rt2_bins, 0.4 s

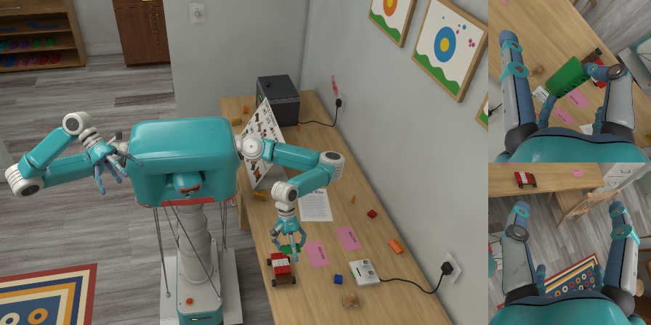R 314 -181 534, 51 55 -67, 62 -77 -16, 126, tips 0 -73 123, 72 0 123, 0 72 123, -72 0 123. L 436 360 250, 34 9 -93, 5 -100 -8, 56, tips 0 34 122, 85 0 118, 0 -36 122, -83 0 119. Base. Camera 1267 83 1412, -74 10 -67, 12 99 1

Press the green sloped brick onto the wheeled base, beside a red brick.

0 128 128 128 128 128 128 0 128 128 128 128 128 128 128 128 128 128 128 128 124 129 48 123 180 129 171 128 128 128 128 128 128 128 128 128 128 128 128 128 128 128
